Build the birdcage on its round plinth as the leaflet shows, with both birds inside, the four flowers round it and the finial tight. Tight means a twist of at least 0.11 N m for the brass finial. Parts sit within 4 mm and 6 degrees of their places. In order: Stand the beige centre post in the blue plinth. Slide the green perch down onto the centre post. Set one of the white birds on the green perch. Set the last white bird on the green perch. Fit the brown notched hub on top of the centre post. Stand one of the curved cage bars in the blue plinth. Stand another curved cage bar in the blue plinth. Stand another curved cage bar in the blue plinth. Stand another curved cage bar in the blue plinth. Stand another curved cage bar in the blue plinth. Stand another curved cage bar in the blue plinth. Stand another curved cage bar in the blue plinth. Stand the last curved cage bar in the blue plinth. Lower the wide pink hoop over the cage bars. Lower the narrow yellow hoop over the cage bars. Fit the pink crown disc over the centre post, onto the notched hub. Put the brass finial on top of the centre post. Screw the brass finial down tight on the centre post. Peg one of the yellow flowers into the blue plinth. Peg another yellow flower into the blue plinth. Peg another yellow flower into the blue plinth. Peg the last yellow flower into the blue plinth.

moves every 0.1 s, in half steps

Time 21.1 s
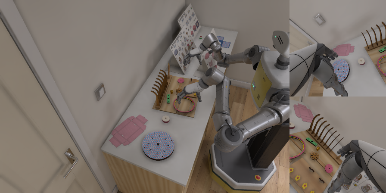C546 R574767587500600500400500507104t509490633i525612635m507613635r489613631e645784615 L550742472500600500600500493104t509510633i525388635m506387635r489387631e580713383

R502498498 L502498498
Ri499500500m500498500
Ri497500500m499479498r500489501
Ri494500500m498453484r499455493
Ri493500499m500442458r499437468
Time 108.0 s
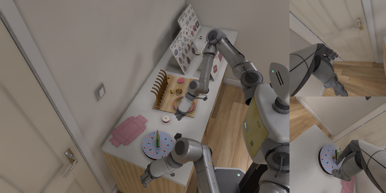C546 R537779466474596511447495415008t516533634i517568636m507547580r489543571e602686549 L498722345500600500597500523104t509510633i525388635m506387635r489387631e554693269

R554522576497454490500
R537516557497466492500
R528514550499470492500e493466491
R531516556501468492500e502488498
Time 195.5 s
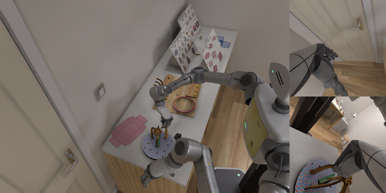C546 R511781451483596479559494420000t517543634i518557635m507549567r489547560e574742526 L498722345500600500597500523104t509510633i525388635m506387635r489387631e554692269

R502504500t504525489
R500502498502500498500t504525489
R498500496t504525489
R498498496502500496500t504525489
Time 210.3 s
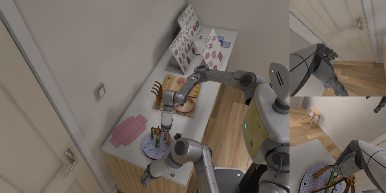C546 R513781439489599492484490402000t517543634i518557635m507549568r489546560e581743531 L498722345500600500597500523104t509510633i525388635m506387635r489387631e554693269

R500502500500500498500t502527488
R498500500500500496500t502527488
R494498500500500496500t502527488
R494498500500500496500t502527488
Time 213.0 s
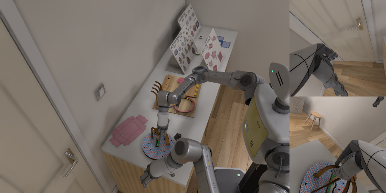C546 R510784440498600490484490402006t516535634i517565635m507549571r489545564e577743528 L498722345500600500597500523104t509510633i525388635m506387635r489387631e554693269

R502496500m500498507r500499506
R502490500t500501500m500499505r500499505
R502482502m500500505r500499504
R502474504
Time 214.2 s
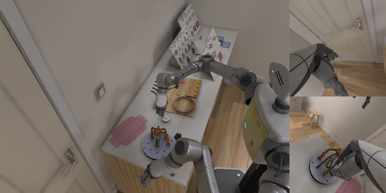C546 R509772471497600493479493403005t516535634i517566636m507547580r489543571e589729542 L498722345500600500597500523104t509510633i525388635m506387635r489387631e554693269

R496496601504504498500
R496498601
R498500598504504500500
R498500600504506500500
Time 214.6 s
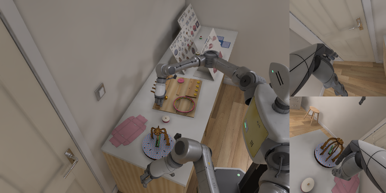C546 R508771491497600495477494403005t516535634i517566636m507547580r489543571e596724546 L498722345500600500597500523104t509510633i525388635m506387635r489387631e554693269

R498500600504504500500
R498500598504504500500e504484506
R496502599504504498500e498484502
R496502599504504500500
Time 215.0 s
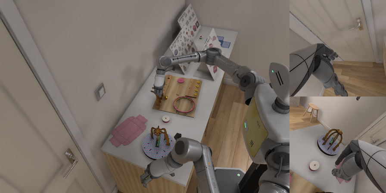C546 R507772516498600497473496404005t516535634i517566636m507547580r489543571e598720548 L498722345500600500597500523104t509510633i525388635m506387635r489387631e554693269

R498502598504504500500
R498502598506504500500
R498502593506504500500
R497504585504504498500
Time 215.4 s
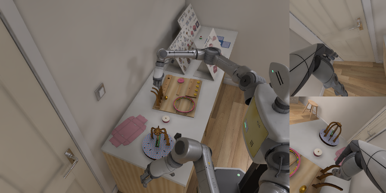C546 R506773538497600499470498405005t516535634i517566636m507547580r489543571e596719547 L498722345500600500597500523104t509510633i525388635m506387635r489387631e554693269

R498504574504504498500
R499504562
R500504546
R500506530
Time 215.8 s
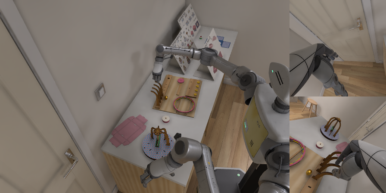C546 R505774553498600499468499405005t516535634i517566636m507547580r489543571e590719545 L498722346500600500597500523104t509510633i525388635m506387635r489387631e554693269

R499506516
R500502504
hold
hold
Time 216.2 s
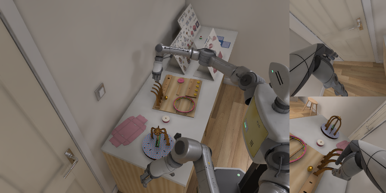C546 R505776556499600500468499405005t516535634i517566636m507547580r489543571e588720544 L498722346500600500597500523104t509510633i525388635m506387635r489387631e554692269

hold
hold
hold
R504496496
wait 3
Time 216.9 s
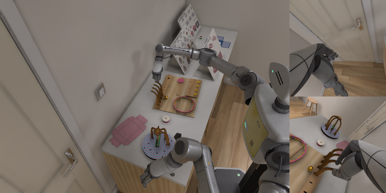C546 R505775556499600500468500405005t516535634i517566636m507547580r489543571e589720544 L498722345500600500597500523104t509510633i525388635m506387635r489387631e554692269

R502514496
R500530496
R502532496
R504526498
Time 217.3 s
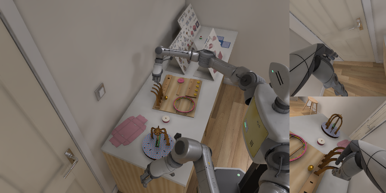C546 R505781555499600500468500405005t516535634i517566636m507547580r489543571e588722543 L498722345500600500597500523104t509510633i525388635m506387635r489387631e554693269

R504514498
hold
hold
Rt500501500i500497500
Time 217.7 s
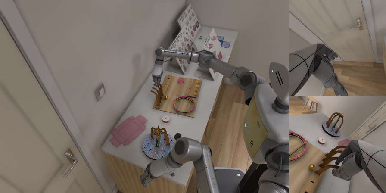C546 R505783555499600500468500405005t516535634i517566636m507547580r489543571e588723543 L498722345500600500597500523104t509510633i525388635m506387635r489387631e554692269

Rt501504500i501494500
Ri501493500
Rt501504500i501493499
Rt501504500i501494499
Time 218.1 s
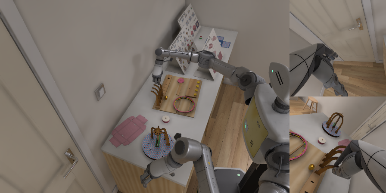C546 R505783555499600500468500405000t517539634i518558636m507547580r489543571e588723543 L498722345500600500597500523104t509510633i525388635m506387635r489387631e554692269

hold
Rt500503499i500496499
Rt501514495i502486494m500500497r500500498
Rt502523490i504477489r500500497
Rt503526488i505474486m500500496r500500497
Rt503526488i505474487m500500497r500500497
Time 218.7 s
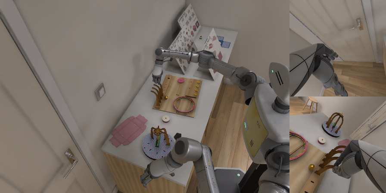C546 R505783555499600500468500405000t517542634i519556635m507547577r489543568e588723543 L498722345500600500597500523104t509510633i525388635m506387635r489387631e554692269

Rt503525489m500500497r500500497
Rt503525489m500500497r500500497
R502490498t503525489m500500497r500501497
R502482498t503526489m500500497r500501497
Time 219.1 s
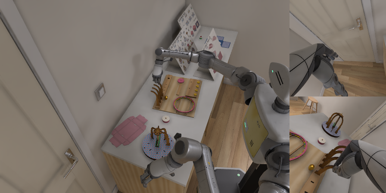C546 R505782555499600500468500405000t517542634i518556635m507547573r489544565e588723543 L498722345500600500597500523104t509510633i525388635m506387635r489387631e554692269

R502478498t503526489m500500497r500501497
R504478498t503526489m500500497r500501497e496482502
R504478496t503526489m500500497e498488500
R502478496t503526489m500501498r500501499e496492498
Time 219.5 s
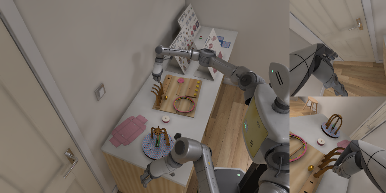C546 R505778555498600500468500405000t517542634i518556635m507547569r489545561e589720544 L498722345500600500597500523104t509510633i525388635m506387635r489387631e554693269

Rt503525489r500502499e494494497
R502494498t503525489m500501499
Rt503525489
Rt503525489
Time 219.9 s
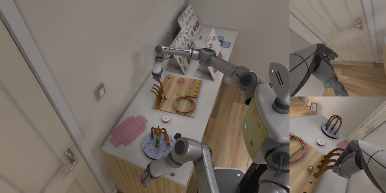C546 R505777555499600500468500405000t517542634i518556635m507548568r489547560e588719544 L498722345500600500597500523104t509510633i525388635m506387635r489387631e554693269

R504494498t503525489
R504480498t503525489
R504462498t503525489
R502438498500504500500t503525489
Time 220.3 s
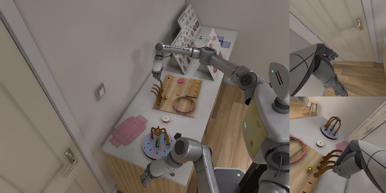C546 R505771555499600500468500405000t517542634i518556635m507548568r489547560e589718544 L498722346500600500597500523104t509510633i525388635m506387635r489387631e554693269

R504418498500506502500t503525489
R504402496500508502500t503525489
R504394496500510502500t503525489
R503394492500510502500t503525489
